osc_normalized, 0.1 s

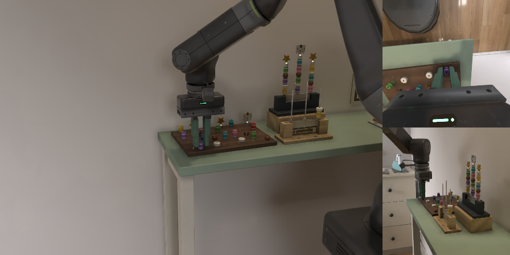R 413 344 874, 0 0 -100, -6 100 0, 16. Camera -578 574 1262, 93 -19 -33, -21 -98 -1

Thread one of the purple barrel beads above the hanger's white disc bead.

[0.001, 0.003, -0.002, 0.000, 0.000, 0.000, 0.87]
